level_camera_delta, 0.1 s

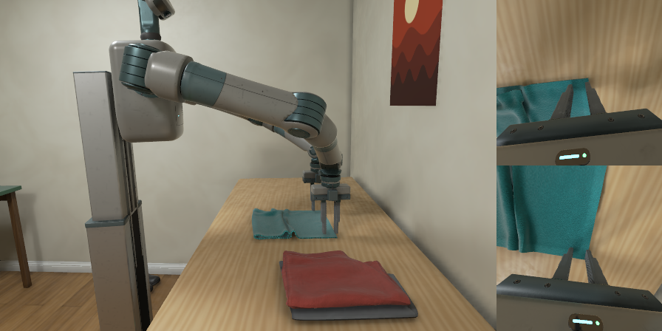R 278 450 1084, 0 100 0, 100 0 -3, 31. L 290 452 1342, 0 100 0, 100 0 -4, 31. Base. Camera 1276, -1 18 98, 100 4 0

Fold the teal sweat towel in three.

R500501500 L500501500 B500500500
